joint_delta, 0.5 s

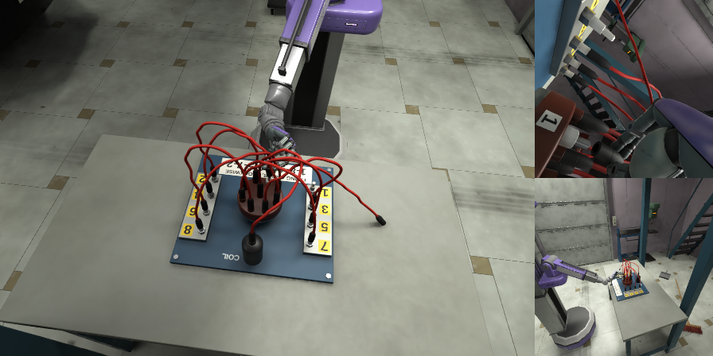R joints 15 61 106 -37 51 -46, 770 -103 150, 92 -37 8, 34 90 28, 8, tips 15 31 124, 24 53 121, 9 54 124, -8 29 64, -17 31 56. Torso joints 715. Base. Camera 1277 -67 823, -57 -5 -82, -12 99 2

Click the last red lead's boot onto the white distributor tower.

R500495502502504495492t504534485i496487495m495484492r500500499l500500501 B500500500
